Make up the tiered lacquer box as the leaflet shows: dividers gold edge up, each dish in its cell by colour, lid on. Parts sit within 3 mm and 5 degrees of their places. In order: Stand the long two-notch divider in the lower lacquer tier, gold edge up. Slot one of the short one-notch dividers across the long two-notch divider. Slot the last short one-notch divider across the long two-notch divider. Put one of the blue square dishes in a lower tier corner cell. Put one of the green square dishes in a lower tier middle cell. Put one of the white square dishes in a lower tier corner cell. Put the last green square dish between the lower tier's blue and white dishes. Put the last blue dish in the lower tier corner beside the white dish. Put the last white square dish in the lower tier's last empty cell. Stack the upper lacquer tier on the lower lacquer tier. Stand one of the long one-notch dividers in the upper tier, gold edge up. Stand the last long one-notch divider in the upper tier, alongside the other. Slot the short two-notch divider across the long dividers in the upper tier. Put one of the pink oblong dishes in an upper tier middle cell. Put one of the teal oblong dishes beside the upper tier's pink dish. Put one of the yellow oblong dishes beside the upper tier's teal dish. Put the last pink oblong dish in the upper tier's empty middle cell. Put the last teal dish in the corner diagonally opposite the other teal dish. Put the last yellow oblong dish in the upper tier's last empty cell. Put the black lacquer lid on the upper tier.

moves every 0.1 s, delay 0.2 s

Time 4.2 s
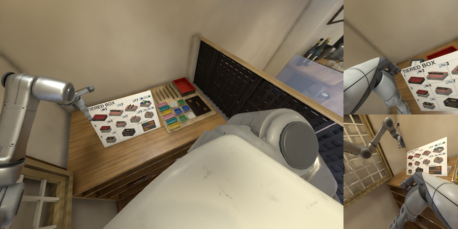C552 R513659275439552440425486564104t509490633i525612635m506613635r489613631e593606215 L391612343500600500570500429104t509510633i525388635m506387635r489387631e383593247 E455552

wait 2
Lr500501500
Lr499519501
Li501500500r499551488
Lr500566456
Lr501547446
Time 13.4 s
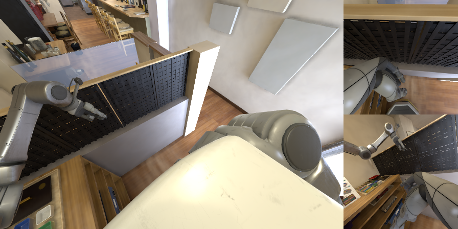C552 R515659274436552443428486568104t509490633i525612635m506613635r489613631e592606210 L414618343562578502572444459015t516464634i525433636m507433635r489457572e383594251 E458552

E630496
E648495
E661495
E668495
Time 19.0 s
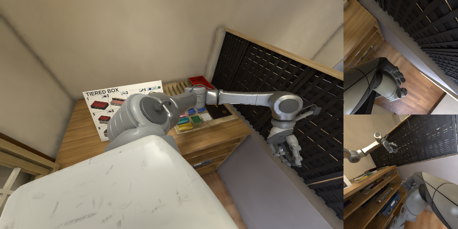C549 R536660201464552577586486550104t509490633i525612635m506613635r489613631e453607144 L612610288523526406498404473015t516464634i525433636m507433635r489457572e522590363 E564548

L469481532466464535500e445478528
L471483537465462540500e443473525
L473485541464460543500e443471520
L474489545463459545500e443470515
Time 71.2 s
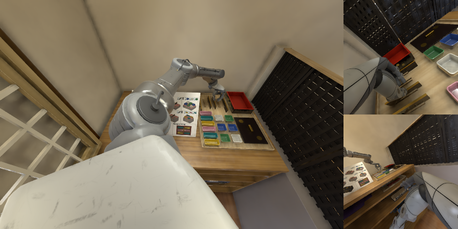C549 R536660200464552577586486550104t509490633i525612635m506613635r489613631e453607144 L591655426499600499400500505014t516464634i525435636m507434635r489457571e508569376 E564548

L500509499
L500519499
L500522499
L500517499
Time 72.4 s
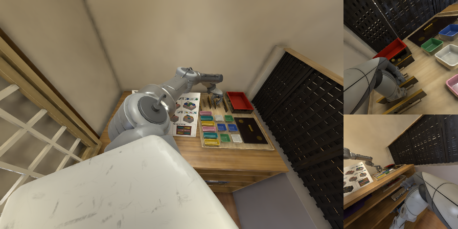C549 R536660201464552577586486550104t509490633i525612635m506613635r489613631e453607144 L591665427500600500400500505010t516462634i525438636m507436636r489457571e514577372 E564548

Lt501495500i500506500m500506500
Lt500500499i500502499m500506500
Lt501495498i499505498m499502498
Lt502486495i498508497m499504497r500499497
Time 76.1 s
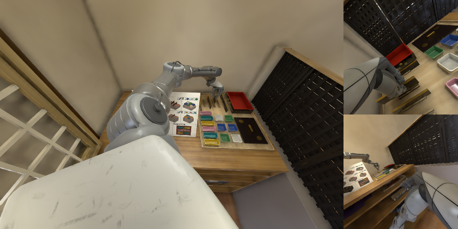C549 R536660201464552577586486550104t509490633i525612635m506613635r489613631e453607144 L584649431500600501400500504000t517457634i525443636m507442635r489454560e497572378 E564548

L455496524499499499500t500480492
L454497523t500480492
L452498521t500480492
L450498516t499480492
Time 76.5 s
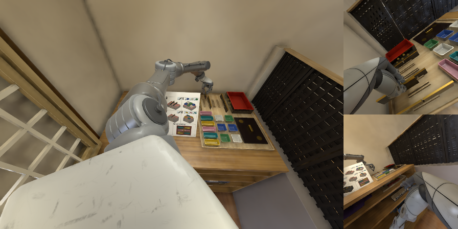C549 R536660200464552577586486550104t509490633i525612635m506613635r489613631e453607144 L565647442502600500400502503000t517457634i525443636m507442635r489454560e489571379 E564548

L448498509499499500500t499480492
L447498502t499480492e462490501
L447499495500499499500t499480492e454486500
L448498486t499480492e450481498
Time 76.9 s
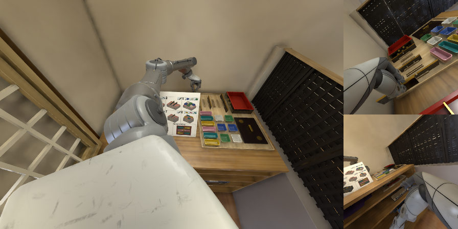C549 R536660200464552577586486550104t509490633i525612635m506613635r489613631e453607144 L542647447502600499400502502000t517457634i525443636m507442635r489454560e476569380 E564548

L450498479t499480492
L453498473499499500500t499480492
L456499470498499499500t499480491
L458499470t499480491
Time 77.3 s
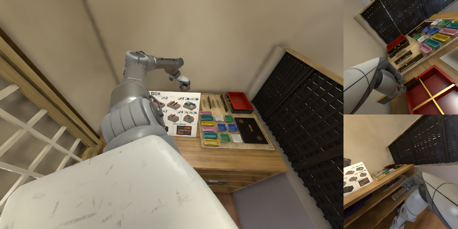C549 R536660200464552577586486550104t509490633i525612635m506613635r489613631e454607144 L521647440503600500400503501000t517457634i525443636m507442635r489454560e454558378 E564548

L461500472t499480491
L466501474t498480492m500507496e477481490
L472503478t498480492e481489491
L479508484499499500500t498480492e485499493
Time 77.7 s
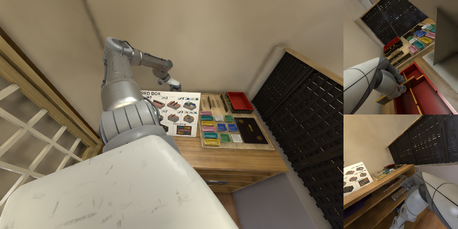C549 R536660200464552577586486550104t509490633i525612635m506613635r489613631e454607144 L504647428504600499400504500000t517457634i525443636m507442635r489454560e441546373 E564548

L487510490t498480492m499507497e488509496
L494506495499500500500t498480492e494508498
L499501498t498480492
Lt498480492
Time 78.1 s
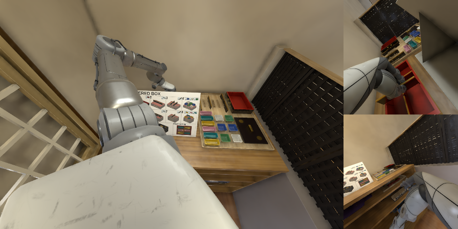C549 R536660201464552577586486550104t509490633i525612635m506613635r489613631e454607144 L497651424504600499400504500000t517457634i525443636m507442635r489454560e436546371 E564548

Lt498480492
Lt498480492
L500501500500500499500t498480492
L501503501499500498500t498480492e496513498
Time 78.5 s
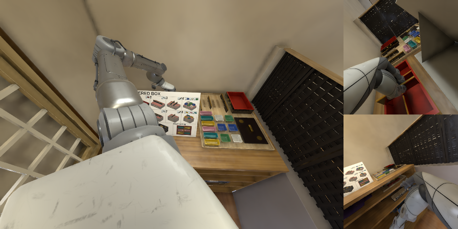C549 R536660200464552577586486550104t509490633i525612635m506613635r489613631e454607144 L497651424504600498400504500000t517457634i525443636m507442635r489454560e436546371 E564548

L501506500t497480492e495516497
L500509499500500499500t497480492e496515499
L500510498t497480492e495513498
L501508499t497480492e497512498
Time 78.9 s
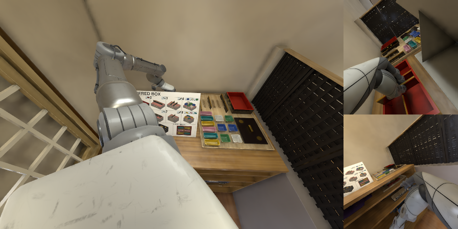C549 R536660201464552577586486550104t509490633i525612635m506613635r489613631e454607144 L498653424506600497400506500000t517457634i525443636m507442635r489454560e434552370 E564548

L500505499t497480492e497509498
Lt497480492
Lt497480493m499508496
Lt497481493
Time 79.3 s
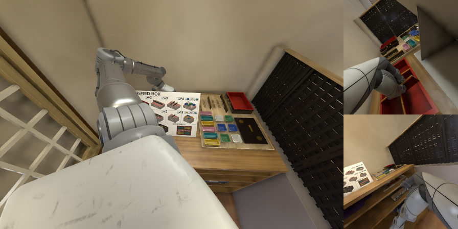C549 R536660201464552577586486550104t509490633i525612635m506613635r489613631e454607144 L498656424506600497400506500000t517457634i525443636m507442635r489454560e433555370 E564548

L500499499t497481493
L500495499t497480492
L500490499t496480492
L500487499t496480492e495494498
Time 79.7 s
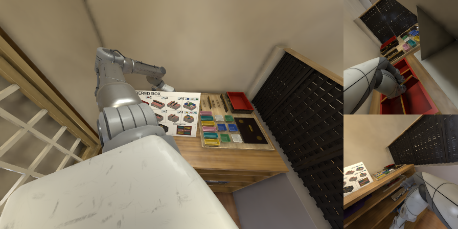C549 R536660201464552577586486550104t509490633i525612635m506613635r489613631e454607144 L498655424506600497400506500000t517457634i525443636m507442635r489454560e433555370 E564548

L501486499501500500500t496481492e495494499
L501491499t496481492e498496499
Lt496481492
Lt496481492
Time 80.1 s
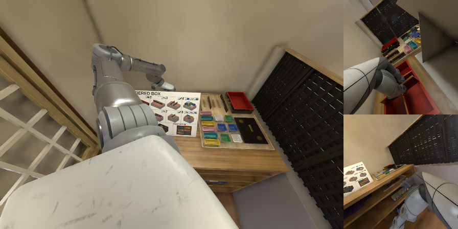C549 R536660201464552577586486550104t509490633i525612635m506613635r489613631e454607144 L498651424506600498400506500000t517457634i525443636m507442635r489454560e432551369 E564548

Lt496481492
L500499499t496481492
Lt496481492
L500499498502500499500t496481492
L500500498506499498500t495481492e490502495
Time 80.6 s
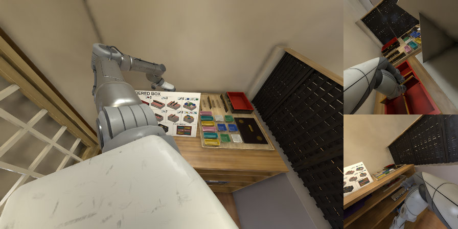C549 R536660200464552577586486550104t509490633i525612635m506613635r489613631e454607144 L498651424506600498400506500000t517457634i525443636m507442635r489454560e432552369 E564548

L499500498509499498500t495481492e483504492
L498501498510499498500t495481492
L499503498507499498500t495481492e488506493
L500507498t495481492
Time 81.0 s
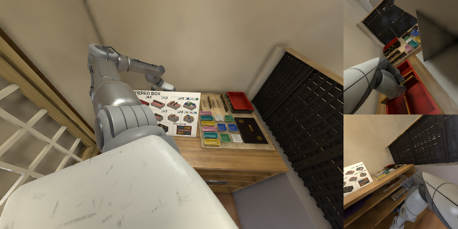C549 R536660200464552577586486550104t509490633i525612635m506613635r489613631e454607144 L497651424509599507400509499000t517457634i525443636m507442635r489454560e427551366 E564548

L501510499501500499500t495481493
L501510500t495481493i498513495
L500508499t495481493
Lt494481493
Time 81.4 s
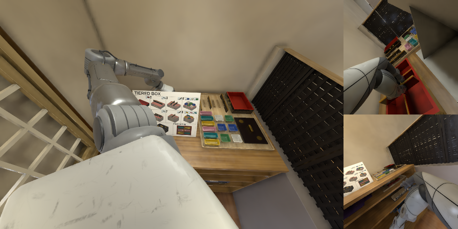C549 R536660201464552577586486550104t509490633i525612635m506613635r489613631e454607144 L498654424511599512401511499000t517457634i525443636m507442635r489454560e425555365 E564548

Lt494481493i497512495
Lt494481493
Lt494481493
L499501499t494481493
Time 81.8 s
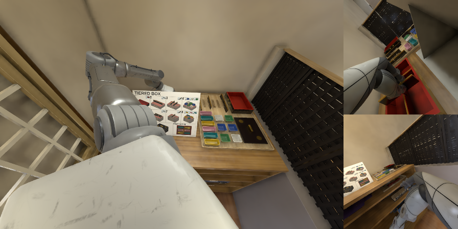C549 R536660201464552577586486550104t509490633i525612635m506613635r489613631e454607145 L498655425511599512401511499000t517457634i526443636m507442635r489454560e425557366 E564548

L499493499t494481493
L500491499t494481492
L501493499t494481492
Lt494481492
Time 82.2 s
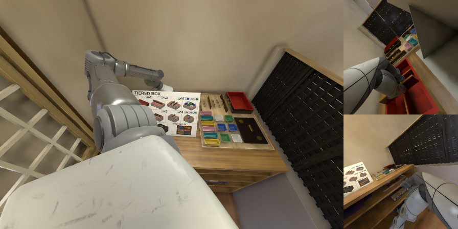C549 R536660201464552577586486550104t509490633i525612635m506613635r489613631e454607144 L497653424511599512401511499000t517458634i526443636m507442635r489454560e425554365 E564548

Lt494481492
Lt494481492
L501500500500500498500t494481492
L501501500501499495500t494481492
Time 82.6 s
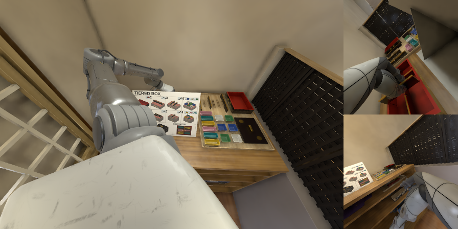C549 R536660201464552577586486550104t509490633i525612635m506613635r489613631e454607144 L497652424511599512401511499000t517458634i526443636m507442635r489454560e425554365 E564548

L500504500501499495500t494481492
L499507499t494481492
L500508499t494481493
L501508499t494481493
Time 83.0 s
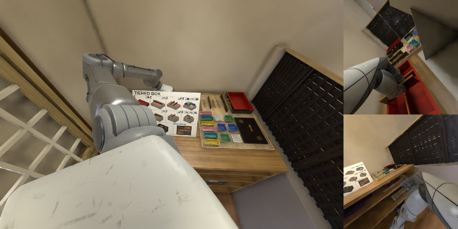C549 R536660201464552577586486550104t509490633i525612635m506613635r489613631e454607144 L498654425516598513401516498000t517458634i526444636m507442635r489454560e422560363 E564548

L501506500t494481492e502503500
Lt494481492
Lt494481492
L500500500t494481493i497513495
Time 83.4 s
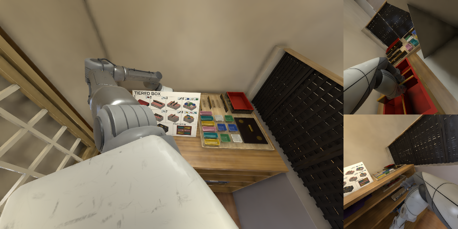C549 R536661201464552577586486550104t509490633i525612635m506613635r489613631e454607144 L498657425516598513401516499000t517458634i526443636m507442635r489454560e423562364 E564548

Lt494481493
L500497500t494481493
L500493500t494480493i495512495
L500490500t494480492
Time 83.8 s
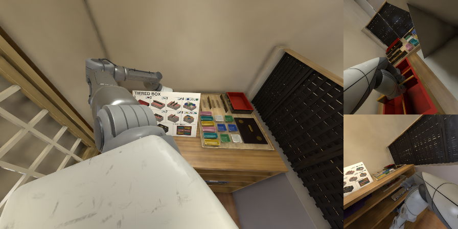C549 R536661201464552577586486550104t509490633i525612635m506613635r489613631e454607144 L498657425516598513401516499000t517458634i528444636m507442635r489454560e423562363 E564548

L501488499t494480492
L501491499t494481492
L501495499t494481492i497513494
Lt494481492
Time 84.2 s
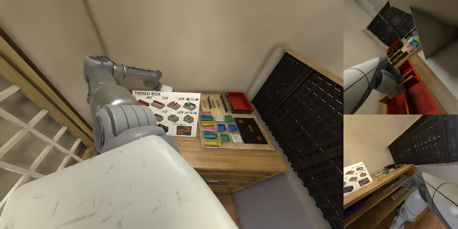C549 R536661201464552577586486550104t509490633i525612635m506613635r489613631e454607144 L497653425516598513401516498000t517458634i526444636m507442635r489454560e422558363 E564548

Lt494480492
Lt494480492i496511495
Lt494480492
L501499499500499501500t494480492
